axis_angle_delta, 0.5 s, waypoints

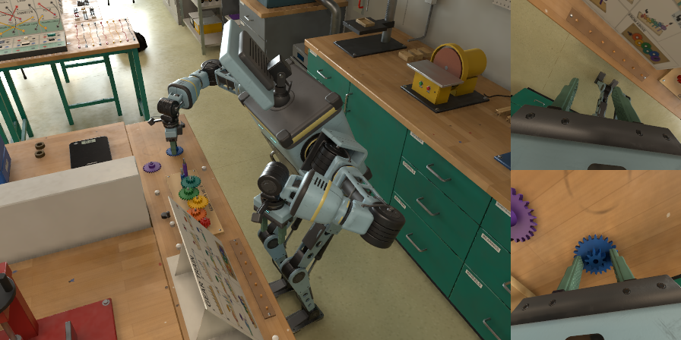R 411 -419 19, 1 0 -100, -34 -94 -1, 48. L 345 383 195, 0 0 -100, 31 -95 0, 60. Base. Camera 777 1168 1131, -34 -71 -62, -90 44 -1

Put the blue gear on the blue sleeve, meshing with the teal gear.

right position: 0.0 0.0 0.1; gripper: 2.2
